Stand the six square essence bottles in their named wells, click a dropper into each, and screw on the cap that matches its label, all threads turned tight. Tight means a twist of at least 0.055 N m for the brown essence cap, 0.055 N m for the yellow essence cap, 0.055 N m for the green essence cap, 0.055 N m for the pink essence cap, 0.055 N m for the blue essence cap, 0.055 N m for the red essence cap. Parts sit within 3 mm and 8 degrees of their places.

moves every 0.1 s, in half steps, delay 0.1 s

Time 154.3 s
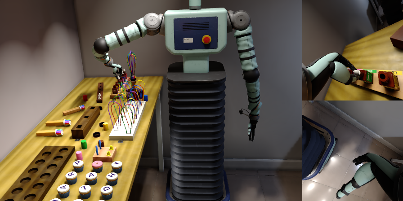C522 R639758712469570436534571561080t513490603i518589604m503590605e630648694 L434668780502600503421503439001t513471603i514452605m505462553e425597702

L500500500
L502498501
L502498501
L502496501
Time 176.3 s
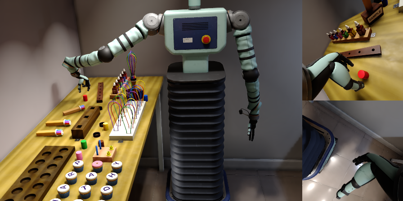C522 R639758712469570436534572561080t513490603i518589604m503590605e630648694 L382676740489598486437482425035t512493604i513428605m505463562e430608697

hold
hold
hold
Lt500501500i500499500m500500501
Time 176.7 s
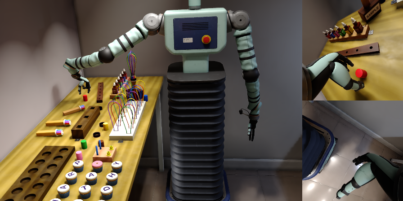C522 R639758712469570436534571561080t513490603i518589604m503590605e630648694 L382677740487598485437480425035t512493604i513428605m505463562e431609697

Lt500506501i502494501m500499513
Lt500512501i504488500m499488531
Lt501515499i505486499m500462539
Lt501511498i505490498m501451528
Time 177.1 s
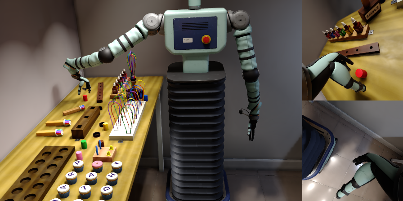C522 R639758712469570436534571561080t513490603i518589604m503590605e630648694 L382677740487598485437480425058t512504605i517416606m504451594e431609697

Lm502460511
Lt500503499m501479501
Li501499500
hold
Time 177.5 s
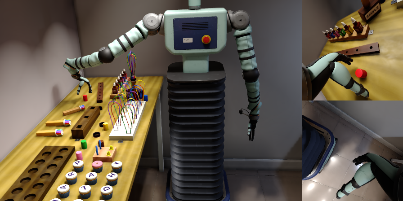C522 R639758712469570436534571561080t513490603i518589604m503590605e630648694 L382677740487598485437480425080t513510603i520411604m505412605e431609697

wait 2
L503498502t500490501i500505501m500505500
L503502502t500484501i500511501m500511500
L503506502t500485501i500513501m500512500
L503508502t500488500i500511500m500512500
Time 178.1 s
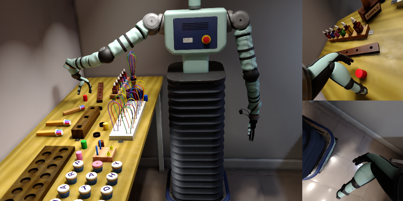C522 R639758712469570436534571561080t513490603i518589604m503590605e630648694 L382678740487598485437480425067t513499604i520420606m505418605e431609698

L503512502t500487500i500510500m500512500
L502516501t500487500i500510500m500512500
L502516501t500487500i500511500m500512500
L503514502t500490500i500511500m500512500
